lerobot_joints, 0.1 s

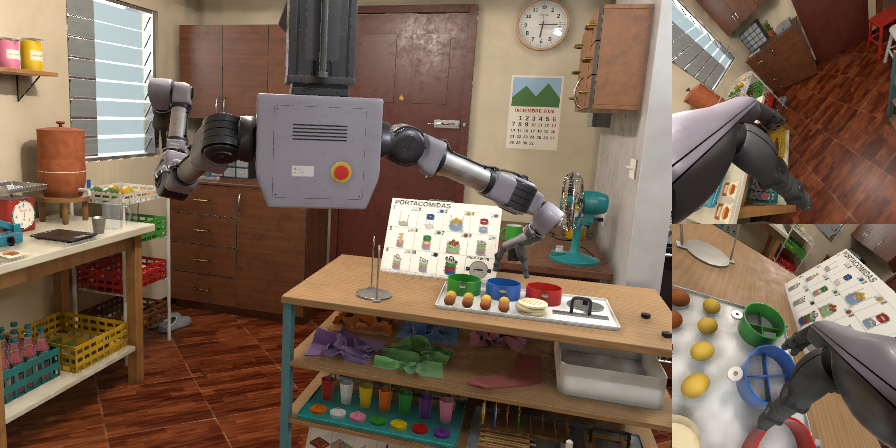R joints 2 69 59 106 -66 -73, 377 -687 879, 0 0 -100, 84 55 0, 96, tips 15 -9 124, 26 102 126, 5 103 125, -11 40 67, -27 37 59. L joints 57 26 95 27 -115 3, 592 424 1214, 0 0 -100, -100 0 0, 96, tips 15 12 123, 26 -105 124, 5 -106 125, -16 -106 122, -40 -102 103. Torso joints 789. Base. Camera -1457 130 1357, 98 -12 -18, -12 -99 4
{"right_j1.pos": 2.0, "right_j2.pos": 68.8, "right_j3.pos": 59.1, "right_j4.pos": 106.4, "right_j5.pos": -66.3, "right_j6.pos": -72.7, "right_grip.pos": 100, "right_thumb_x.pos": 15.1, "right_thumb_y.pos": -9.2, "right_thumb_z.pos": 123.9, "right_index_x.pos": 25.6, "right_index_y.pos": 101.9, "right_index_z.pos": 125.5, "right_middle_x.pos": 5.0, "right_middle_y.pos": 103.0, "right_middle_z.pos": 125.3, "right_ring_x.pos": -11.2, "right_ring_y.pos": 39.6, "right_ring_z.pos": 66.6, "right_little_x.pos": -27.0, "right_little_y.pos": 37.4, "right_little_z.pos": 59.5, "left_j1.pos": 56.9, "left_j2.pos": 26.4, "left_j3.pos": 95.2, "left_j4.pos": 27.4, "left_j5.pos": -114.6, "left_j6.pos": 2.5, "left_grip.pos": 100, "left_thumb_x.pos": 15.0, "left_thumb_y.pos": 12.0, "left_thumb_z.pos": 123.1, "left_index_x.pos": 25.9, "left_index_y.pos": -105.4, "left_index_z.pos": 124.4, "left_middle_x.pos": 5.0, "left_middle_y.pos": -106.2, "left_middle_z.pos": 125.3, "left_ring_x.pos": -16.1, "left_ring_y.pos": -106.3, "left_ring_z.pos": 121.7, "left_little_x.pos": -39.7, "left_little_y.pos": -102.0, "left_little_z.pos": 103.2, "t1.pos": 788.6, "forward.pos": 0.0, "left.pos": 0.0, "turn_left.pos": 0.0}

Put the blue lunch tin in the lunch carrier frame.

{"right_j1.pos": 4.2, "right_j2.pos": 66.5, "right_j3.pos": 56.9, "right_j4.pos": 103.8, "right_j5.pos": -67.2, "right_j6.pos": -74.0, "right_grip.pos": 88, "right_thumb_x.pos": 15.1, "right_thumb_y.pos": -2.7, "right_thumb_z.pos": 124.2, "right_index_x.pos": 25.6, "right_index_y.pos": 96.9, "right_index_z.pos": 125.5, "right_middle_x.pos": 5.0, "right_middle_y.pos": 98.0, "right_middle_z.pos": 125.3, "right_ring_x.pos": -11.1, "right_ring_y.pos": 39.5, "right_ring_z.pos": 66.8, "right_little_x.pos": -26.6, "right_little_y.pos": 37.2, "right_little_z.pos": 59.7, "left_j1.pos": 56.9, "left_j2.pos": 26.4, "left_j3.pos": 95.2, "left_j4.pos": 27.4, "left_j5.pos": -114.6, "left_j6.pos": 2.6, "left_grip.pos": 100, "left_thumb_x.pos": 15.0, "left_thumb_y.pos": 12.0, "left_thumb_z.pos": 123.1, "left_index_x.pos": 25.9, "left_index_y.pos": -105.4, "left_index_z.pos": 124.4, "left_middle_x.pos": 5.0, "left_middle_y.pos": -106.2, "left_middle_z.pos": 125.3, "left_ring_x.pos": -16.1, "left_ring_y.pos": -106.3, "left_ring_z.pos": 121.7, "left_little_x.pos": -39.7, "left_little_y.pos": -102.0, "left_little_z.pos": 103.2, "t1.pos": 788.7, "forward.pos": 0.1, "left.pos": -0.1, "turn_left.pos": 0.0}
